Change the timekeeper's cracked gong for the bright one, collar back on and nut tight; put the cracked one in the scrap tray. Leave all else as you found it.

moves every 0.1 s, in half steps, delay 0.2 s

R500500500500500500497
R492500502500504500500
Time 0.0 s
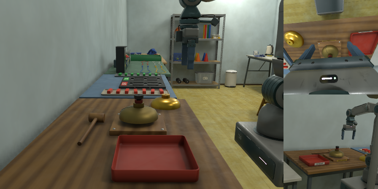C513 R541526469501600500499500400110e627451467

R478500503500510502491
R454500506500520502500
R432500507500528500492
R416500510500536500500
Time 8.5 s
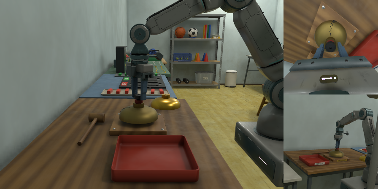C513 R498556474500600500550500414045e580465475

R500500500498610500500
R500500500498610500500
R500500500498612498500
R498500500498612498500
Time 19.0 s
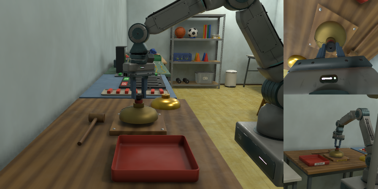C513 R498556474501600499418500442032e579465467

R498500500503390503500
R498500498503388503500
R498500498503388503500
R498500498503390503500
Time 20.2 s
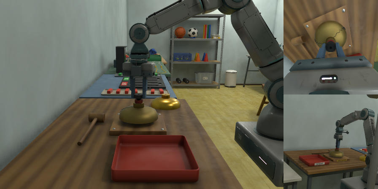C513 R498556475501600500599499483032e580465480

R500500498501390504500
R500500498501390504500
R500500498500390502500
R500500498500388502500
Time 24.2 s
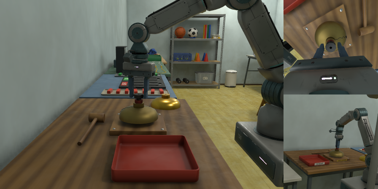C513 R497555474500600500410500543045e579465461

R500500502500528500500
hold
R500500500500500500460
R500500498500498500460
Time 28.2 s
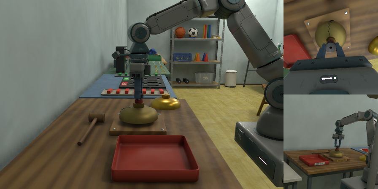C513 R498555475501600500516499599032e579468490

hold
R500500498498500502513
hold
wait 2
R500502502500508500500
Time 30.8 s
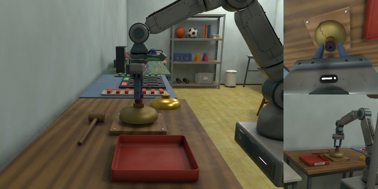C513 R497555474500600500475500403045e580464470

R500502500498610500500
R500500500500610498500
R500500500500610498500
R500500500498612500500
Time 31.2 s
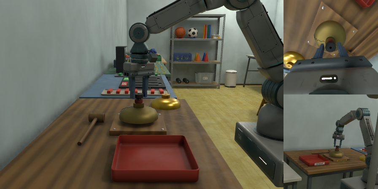C513 R498555474499600500414499449045e580464466

R500500500498612500500
R500500500498610500500
R500500500500610500500
R502500500500604500500
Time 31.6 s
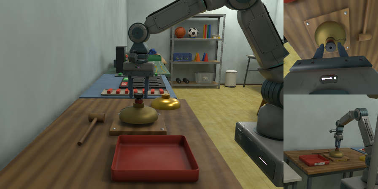C513 R498555474500600500403500525045e579465462

R500500500500568500500
hold
R500500500500504500500
R500498500500500500460
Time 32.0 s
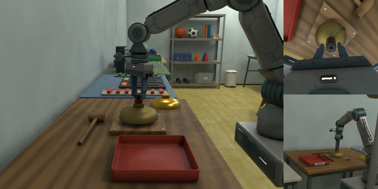C513 R498555474500600500440500580045e579466458

R500498500500500500460
R500500500500500500460
R502500500500500500490
R502500500500492500490
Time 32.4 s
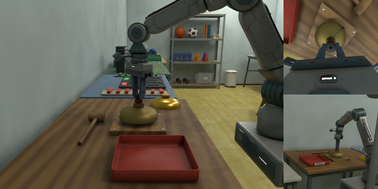C513 R497555474500600500442500581032e579466457

R502500500500456500490
R502500500500416500500
R502500500500392500500
R500500500502388500500
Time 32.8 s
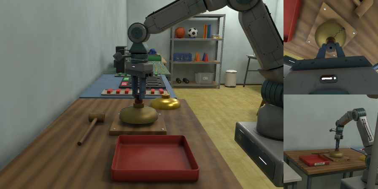C513 R497555474500600500433500574032e579465458

R500500500502388500500
R500500500502390500500
R500500500502390502500
R498500500502390502500
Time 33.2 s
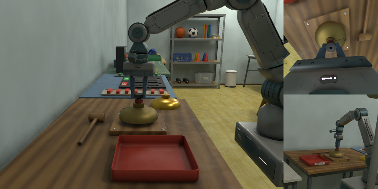C513 R498555474500600500400500507032e579465463

R498500500502388502500
R498498500502388502500
R498498500502388502500
R498498500503390503500
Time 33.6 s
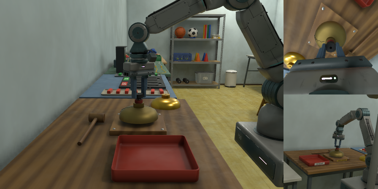C513 R498555474501600499425500434032e579465467

R498498498503390503500
R496498499503388503500
R496498499503388503500
R496498499501388504500
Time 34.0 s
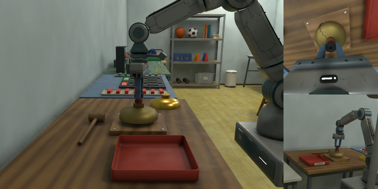C513 R498555475501600500493500400032e580464471

R498498498501390504500
R497498497501390504500
R497498497501388504500e504500526
R497498497501388504500
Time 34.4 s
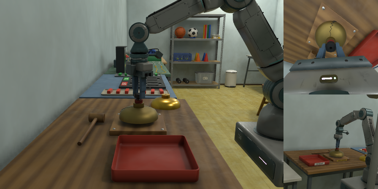C513 R498555475501600500566499425032e580465475

R497498497501388504500
R497498497501390504500
R499498496501390504500
R499498496501388504500
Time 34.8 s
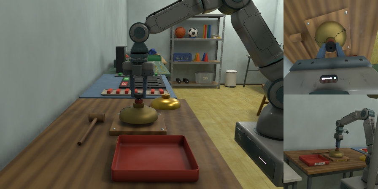C513 R498555475501600500600499493032e580465480

R499498496501388504500
R500498498500390502500
R502500498500390500500
R502500498500396498500
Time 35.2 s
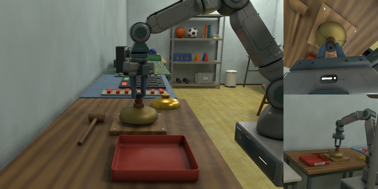C513 R498555475499600501575500566032e580466485

R502496498500432498500
R502492498500472500500
hold
hold
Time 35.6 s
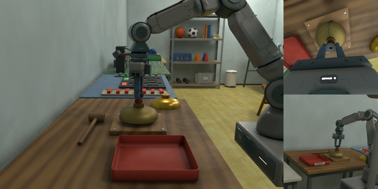C513 R497554474500600500518500598032e580467490

hold
R502484498
R505470497
R528466490
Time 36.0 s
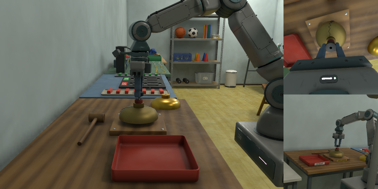C513 R497554474499600500515500599032e580467490

R555474482
R584484473
R601494466
R609502464
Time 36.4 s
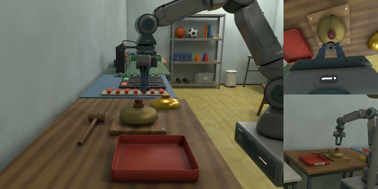C513 R505548472499600500516500599032e586463487

R606508462500500498500
R599530466
R588554471
R561582480
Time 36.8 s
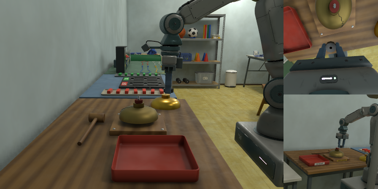C513 R527548464499600500516500599032e605454477

R532600489
R511610495
R502606498
R500584498
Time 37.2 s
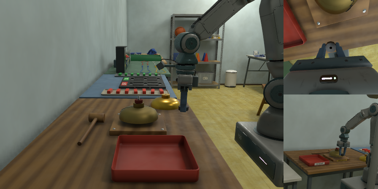C513 R538566461500600500516500599032e608453474

R500558500
R500532500
R500518502
R498508500
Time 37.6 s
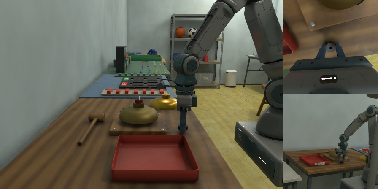C513 R538582461500600500516500599032e595458481

hold
hold
R500508500500500500516
hold
hold
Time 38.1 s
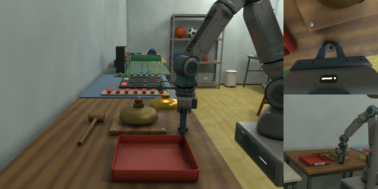C513 R538583461500600500516500599032e594459481

hold
R500492500
R500478500
R500450500
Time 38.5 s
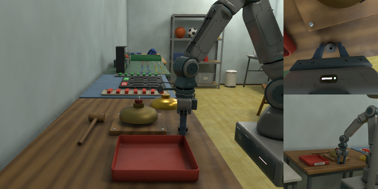C513 R538583461500600500516500599048e593459481

R500422500
R497400503
R491390504
R472398510
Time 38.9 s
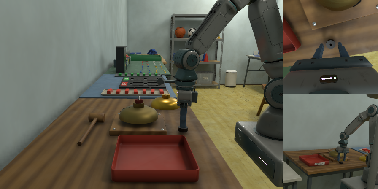C513 R538574461500600500516500599048e600456479

R447412518
R420438528
R401466536
R394490538
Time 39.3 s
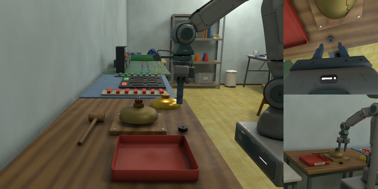C513 R532554462500600500516500599048e609453474

R390500538
R397510535500500502496
R409528532e419550542
R435542522
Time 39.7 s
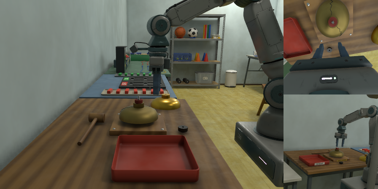C513 R511549470500600500516500599048e593460485

R468544511
R490534502
R500522500
R500512500500500500497
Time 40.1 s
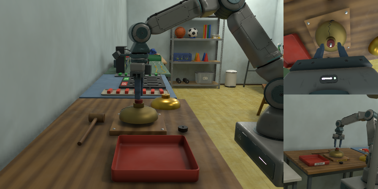C513 R498556474500600500516500599044e579468491

hold
R502502500
hold
hold
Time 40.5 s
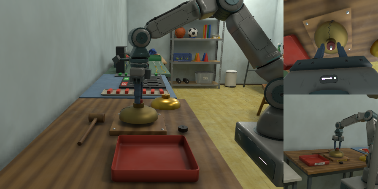C513 R498559474500600500516500599041e578469491

R500500500
hold
hold
hold
R500500500500500500460
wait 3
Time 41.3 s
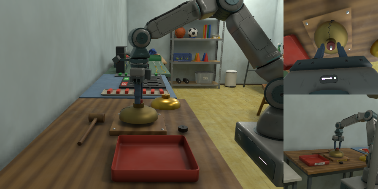C513 R498559474500600500516500599029e578469491

R500492500
R500478500500502500500
R502460500
R504444499500502500500
R521446502500502500500
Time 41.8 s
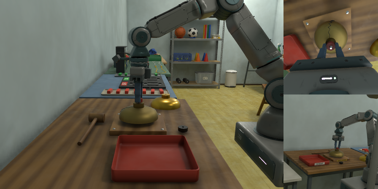C513 R498558474500600500516500599028e579468491

R550464505500504500500
R580482509500504500500
R599492511500504500500
R609500511500504500500
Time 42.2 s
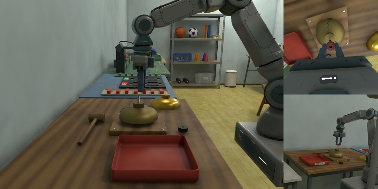C513 R502548475500600500518500598028e586464489

R611508511500506498500
R605526512
R590550511
R565576508500502500500
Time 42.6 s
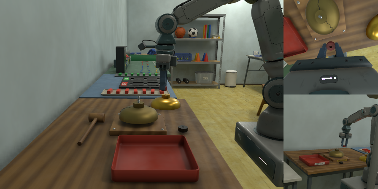C513 R523548477499600500521500598028e605455481

R538596504
R515606503
R504606501
R500590500
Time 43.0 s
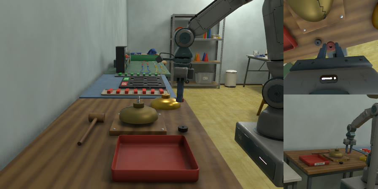C513 R538562479499600500523500597028e611453477

R500564498
R500540500
R500524500
R500512500
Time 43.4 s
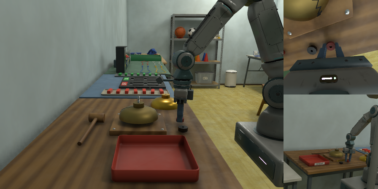C513 R538580479500600500523500597028e599458486

hold
hold
R500508500500500500516
hold
hold
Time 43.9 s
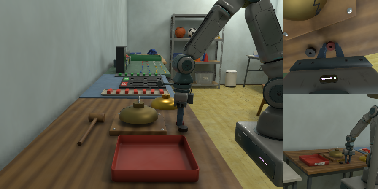C513 R539583479499600500523500597028e597458487

R498502500500500500500
R498496500
R498482500
R500458500500498500503
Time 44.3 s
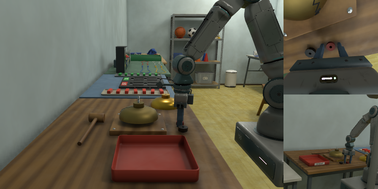C513 R539583479500600500523500597044e597459487

R500430500
R500410500500498500500
R496398501500496500500
R483400498500496500505
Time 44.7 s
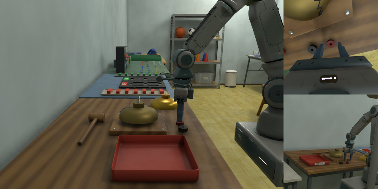C513 R538576479500600500522500598047e602456484

R460408494500496500500
R435428494
R412454493500496498500
R399478489500496498505
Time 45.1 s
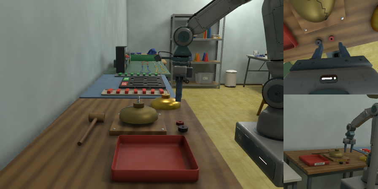C513 R535556478499600500520500598052e611453476

R393494489
R395504488500498502500
R397512490
R416530492500498502497
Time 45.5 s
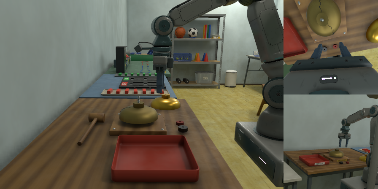C513 R515549476500600500517500598057e597458486

R448554495
R477562497
R494548499
R500528500
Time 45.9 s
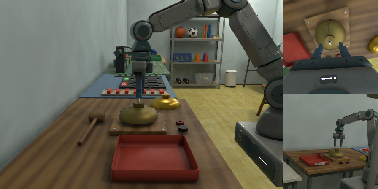C513 R498555475500600501516499599054e580467491

R502516500
R500508500
R500504500
hold
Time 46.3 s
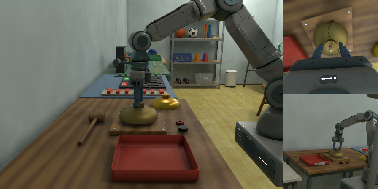C513 R498562474499600501516499599054e577469492

hold
R500500500
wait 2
R500500500500500498460
R500500500500500498460
R500500500500500500460
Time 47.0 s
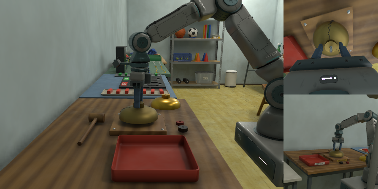C513 R498563474499600501516500599054e577470492

R500500500500500502490
R500492500500500500490
R500478500500500500490
R500456500
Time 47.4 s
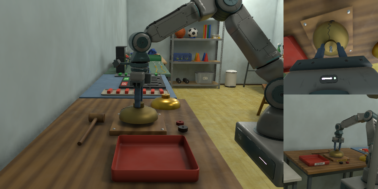C513 R498563474500600501516500599040e577470492

R500434500
R500414500
R500402500
R504408481
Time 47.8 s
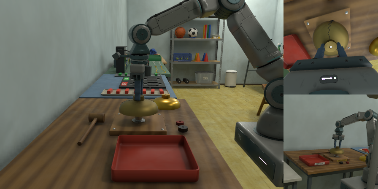C513 R498554474500600501516500599040e579468491

R509428449
R512454415
R516478396
R516496388
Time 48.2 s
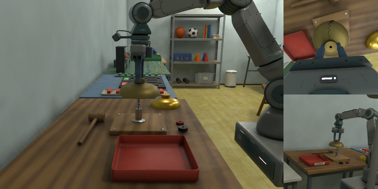C513 R498538468500600501516500599040e584465487

R518502384
R518500384498500500500
R518498386
R518498387
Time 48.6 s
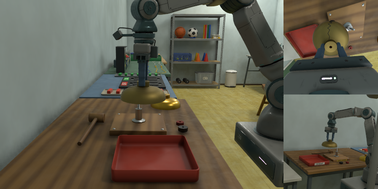C513 R502538445500600501516499599040e583464479

R518500387
R519510389
R518524394
R514550413
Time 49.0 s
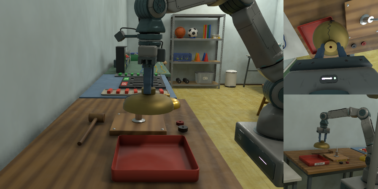C513 R505539422499600501516500599040e579465471

R510578441
R506598470
R502602489
R500588498
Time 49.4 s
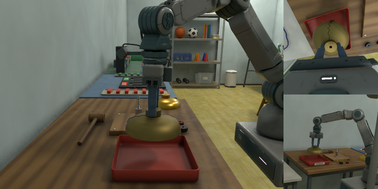C513 R508552406499600501516500599040e572469463

R500566502
R502540502
R502520502
R500508502
